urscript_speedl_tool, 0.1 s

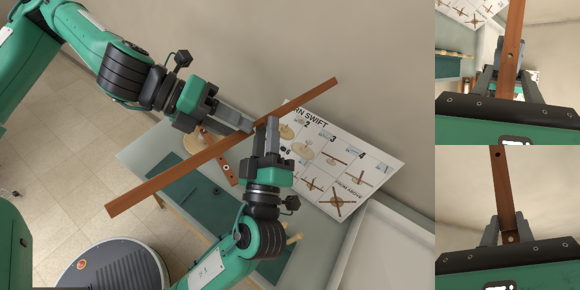R 111 306 265, 12 -34 93, -36 86 36, 30. L 48 289 240, 88 44 -17, 36 -86 -37, 50. Base. Camera 779, 3 82 58, 100 -4 0

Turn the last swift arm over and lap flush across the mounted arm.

speedl(in_tool([0.000, 0.000, 0.000, 0.00, 0.00, 0.00]), a=5) # right
rq_move(255) # right
speedl(in_tool([0.000, 0.000, 0.000, 0.00, 0.00, 0.00]), a=5) # left
rq_move(232) # left
set_base([0.000, 0.000, 0.00])
